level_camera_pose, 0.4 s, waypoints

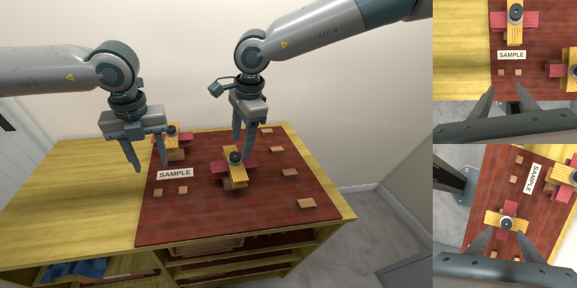R 74 362 391, 0 100 0, -29 -1 96, 70. L -177 367 320, -1 100 0, 96 0 26, 59. Base. Camera 558, 0 67 74, 100 0 0
R518590348500600500471499596070 L456592330499600500596500526059 B500500500

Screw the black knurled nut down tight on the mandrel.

R536578347500600500472500596070
